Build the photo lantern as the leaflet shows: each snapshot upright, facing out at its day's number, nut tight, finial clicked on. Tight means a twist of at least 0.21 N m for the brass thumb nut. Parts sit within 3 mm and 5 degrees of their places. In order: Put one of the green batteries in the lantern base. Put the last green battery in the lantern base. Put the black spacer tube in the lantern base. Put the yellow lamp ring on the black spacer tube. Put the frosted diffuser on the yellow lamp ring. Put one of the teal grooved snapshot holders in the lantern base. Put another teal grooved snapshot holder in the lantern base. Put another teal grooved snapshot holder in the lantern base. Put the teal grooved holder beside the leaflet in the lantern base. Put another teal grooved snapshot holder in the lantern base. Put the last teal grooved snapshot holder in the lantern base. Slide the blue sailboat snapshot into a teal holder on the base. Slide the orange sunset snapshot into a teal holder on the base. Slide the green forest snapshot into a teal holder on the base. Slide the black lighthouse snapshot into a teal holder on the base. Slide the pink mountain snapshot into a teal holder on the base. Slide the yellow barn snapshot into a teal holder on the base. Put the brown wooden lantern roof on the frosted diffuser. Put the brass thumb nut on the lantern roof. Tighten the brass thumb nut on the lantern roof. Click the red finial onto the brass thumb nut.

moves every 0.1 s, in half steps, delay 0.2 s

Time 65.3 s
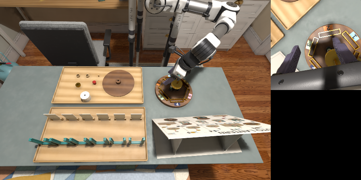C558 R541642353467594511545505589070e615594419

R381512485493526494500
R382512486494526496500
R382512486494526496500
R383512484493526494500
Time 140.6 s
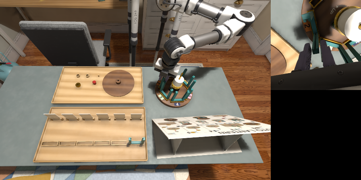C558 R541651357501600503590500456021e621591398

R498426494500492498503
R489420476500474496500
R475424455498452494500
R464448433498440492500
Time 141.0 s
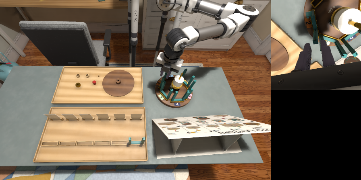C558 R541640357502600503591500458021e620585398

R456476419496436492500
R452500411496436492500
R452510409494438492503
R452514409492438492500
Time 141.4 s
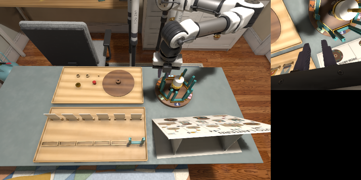C558 R534628344506600503600494497024e610575386

R452514409492438494500
R452514409492438494500
R452514409490438492500
R452514409490438492500
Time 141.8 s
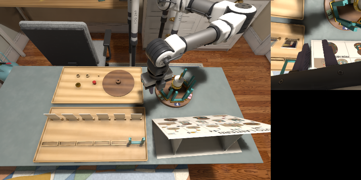C558 R524630325510599503590490542027e595572372

R452516409490438492504
R452516409488438494500
R452516409486438494505
R454516409486440492500
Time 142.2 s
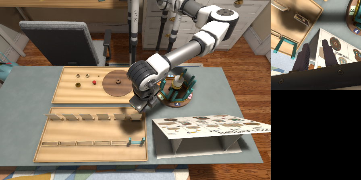C558 R514633306514599503561489578027e575573362

R454516411486440492500
R462528427488446494500
R473544445488452494500
R487552468490470496500
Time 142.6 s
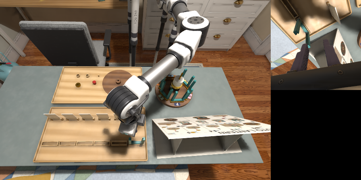C558 R504635287518598502520494598032e550577356

R496550486494488498500
R502536496
R502518498
hold
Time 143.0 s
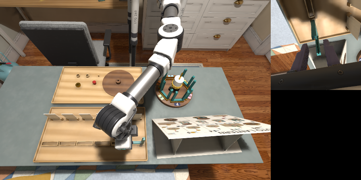C558 R500645279520598501496499600032e535584356

hold
R500500500
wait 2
R500516500500502500500
R500536500
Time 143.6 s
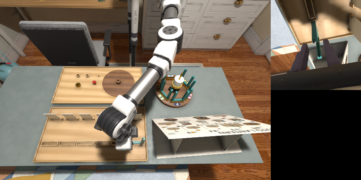C558 R500647279520598501497500600032e535585356

R500544500500502500500
R500538498500502500500
R500524500
hold
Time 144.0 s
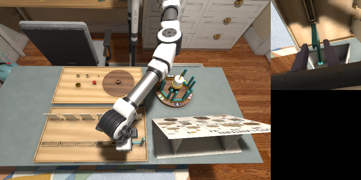C558 R500653279520598501498500600032e535588356

hold
R500500500500500500467
hold
hold
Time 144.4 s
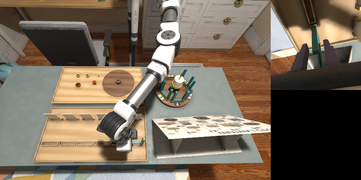C558 R500656279521598500499500600032e534589356

hold
hold
hold
hold
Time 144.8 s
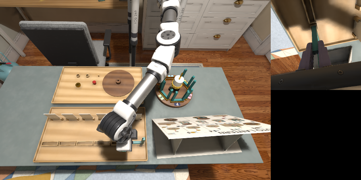C558 R500656279521598501499500600011e534589356

hold
R500492500
R500482500
R500474500
R500466500
R500446502500494500500
R502426508500486500500
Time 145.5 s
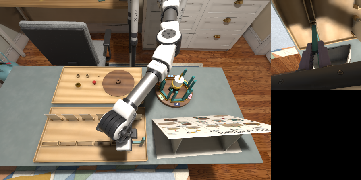C558 R500653279520598500499500600011e534588356

R509414526500466498500
R517416546502446500500
R522432567502434500500
R528452583502432500500
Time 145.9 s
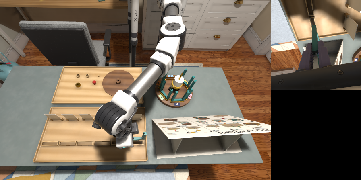C558 R500638281521598503486500599011e537580356

R532468593502432498500
R534478597502432500500
R534484599502432500500e603488525
R534484597502432500500e599492530
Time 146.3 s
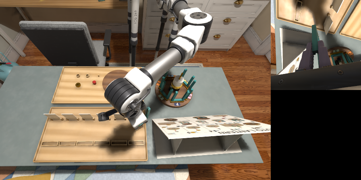C558 R506627297517598511442500581011e557572358

R536484595502432500500
R540484593502430500500
R544484591502430500500
R548484589502432502500
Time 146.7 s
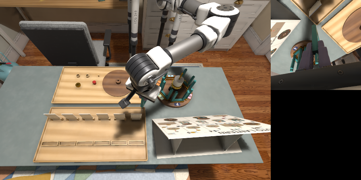C558 R513624318509598518410500544011e578569364

R554484585502432502500
R556484581502432500500
R560484575502432500500
R564484572502432502500
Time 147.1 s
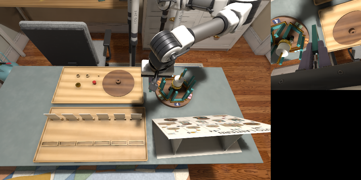C558 R523620336498598520400499495011e598564378

R570484568502432502500
R572482566502432500500
R574484564502432500500e565504616
R577484560502432500500e561522618
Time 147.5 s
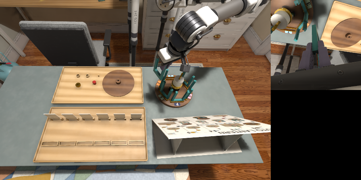C558 R537617352488598517415499448011e615558398

R579488558500432500500e549514627
R579494556500432500500
R573516554502434500500
R563540548502436500500
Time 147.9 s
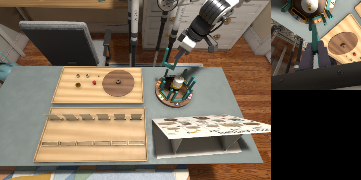C558 R553614365482598509450499413011e627559424

R545568531500444500500
R526584515500456500500
R510586504500476498500
R502578502500492498500e508528492
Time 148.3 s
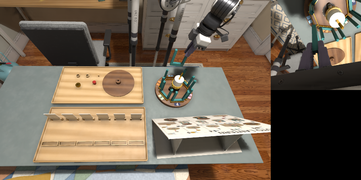C558 R566621374479598500495499400011e630560449

R500564500
R500548500
R500528500
hold
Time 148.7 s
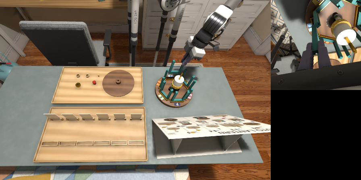C558 R567638375479598498506499400011e631566449

hold
hold
R500516500
R500530502
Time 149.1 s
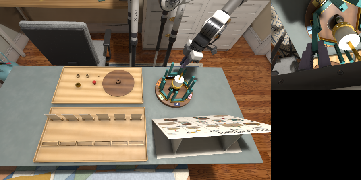C558 R567642375480598498505499400011e632567448

R500530502
R502522500
R500514500
R500510500
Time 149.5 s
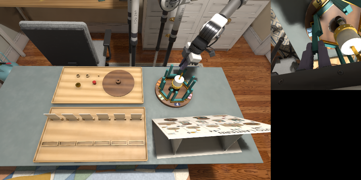C558 R567646375480598498505499400011e632569447

R500510500
R500510500
hold
R500502500
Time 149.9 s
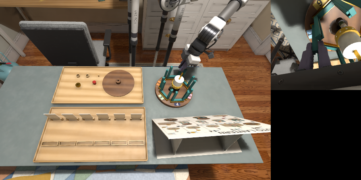C558 R567649375480598498505499400011e633570447

hold
hold
R500504500
R500508500
R500512500
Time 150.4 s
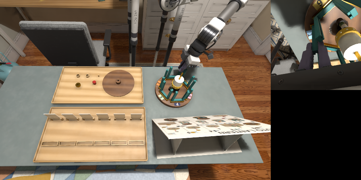C558 R567650375480598498505499400011e633570447

R500512500
hold
hold
R500500500
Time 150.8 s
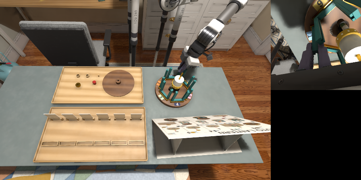C558 R567652375479598498505499400011e633571446

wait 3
R500500500500500500514
R500500500500500500511
hold
hold
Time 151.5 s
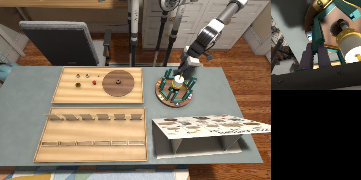C558 R567652375480598498505499400011e633571446

hold
hold
hold
R500494500
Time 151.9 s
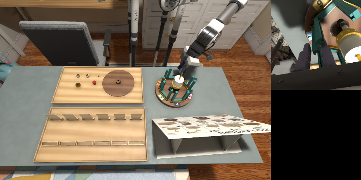C558 R567652375480598498505499400022e633571446

R500486500
R500474500
R500460500
R496444496496514500500
R488434490494530500500
